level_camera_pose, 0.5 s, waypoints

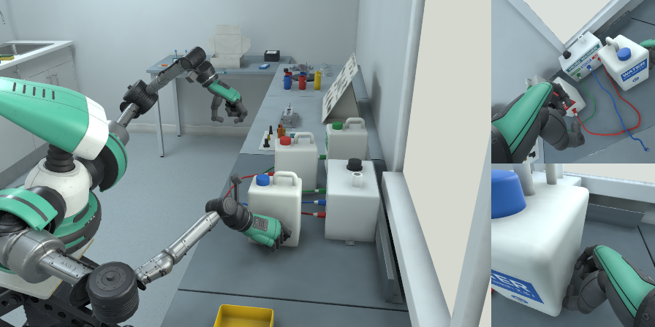R 52 723 1080, 11 85 51, 98 -1 -19, 18, tips 16 24 105, 17 71 108, 7 44 74, -9 40 66, -21 40 59. L -63 474 1344, -1 100 3, -99 -2 15, 18, tips 17 -24 106, 17 -70 108, 6 -43 74, -10 -40 66, -21 -39 59. Base. Camera 1600, -1 41 91, 100 2 0
R513681520511585551598499481018t500500500i500500500m500500500r500500500l500500500 L484618586499600503401498515018t500500500i500500500m500500500r500500500l500500500 B500500500

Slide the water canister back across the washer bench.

R511682528511585551598499479020t509495504i501495499m500500501l500500499 L484619587499600502401499515018i500499500r500499500
